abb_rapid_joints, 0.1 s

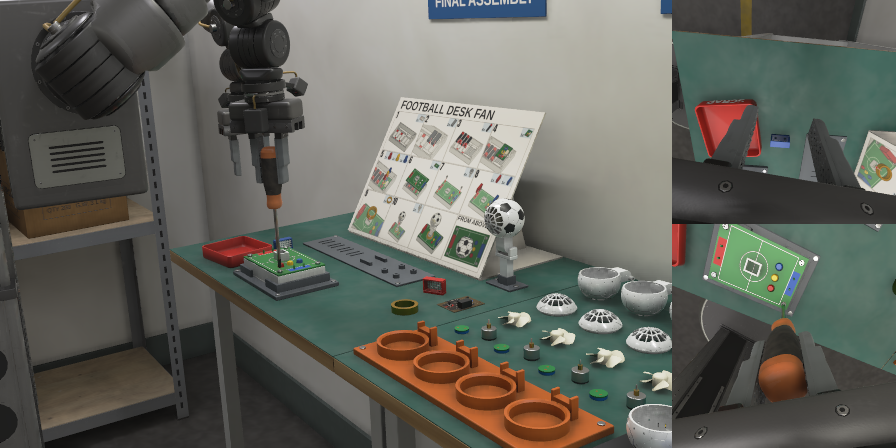R joints 127 0 -115 130 -49 13 -8, 349 -43 203, 1 0 -100, 71 -71 1, 29. L joints 114 47 -119 131 -71 5 80, 411 310 152, 0 0 -100, 100 0 0, 48. Torso joints 726. Base. Camera -32 -1339 469, 34 91 -25, 93 -37 -6
T_ROB_R: MoveAbsJ [127.0,0.4,-115.0,130.2,-48.7,13.3,-8.3], vmax, fine, tool0;
T_ROB_R: g_MoveTo 28.9;
T_ROB_L: MoveAbsJ [113.8,47.1,-119.0,130.6,-71.3,5.0,80.4], vmax, fine, tool0;
T_ROB_L: g_MoveTo 48.3;
Set_torso [725.6];
Set_base [0.0,0.0,0.0];

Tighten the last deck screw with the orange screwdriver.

T_ROB_R: MoveAbsJ [126.7,0.8,-114.9,130.2,-48.7,13.3,-40.1], vmax, fine, tool0;
T_ROB_R: g_MoveTo 21.1;
